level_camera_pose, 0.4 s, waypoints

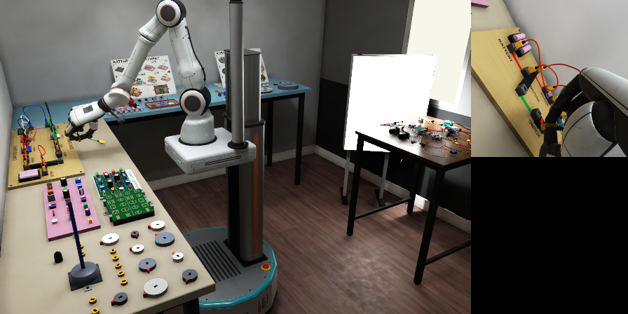R -712 579 1600, -44 85 28, -78 -22 -58, 0, tips 21 54 154, 27 77 158, 9 64 89, -15 62 79, -31 60 72. Base. Camera 1516, -1 39 92, 100 2 0
R322645650456585528422478442000t500500500i500500500m500500500r500500500l500500500 B500500500

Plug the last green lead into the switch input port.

R337648648481598496424482437000t505517492i503482488l501500500
